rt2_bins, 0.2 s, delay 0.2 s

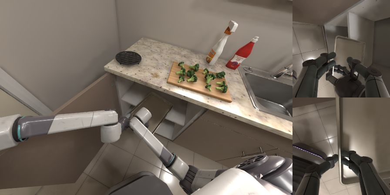R 486 -200 30, 7 -10 -99, 52 -85 12, 4, tips 0 -14 145, 12 8 146, -12 7 146. L 531 -100 146, 50 -44 -74, 41 -63 66, 26, tips 0 22 146, 12 -21 147, -12 -21 147. Camera 229 -35 760, 56 -32 -77, -38 -92 11

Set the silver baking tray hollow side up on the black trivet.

0 128 131 128 129 128 126 255 128 128 128 128 128 128 128 128 128 138 123 102 117 136 116 202 128 128 128 128 128 128 128 128 128
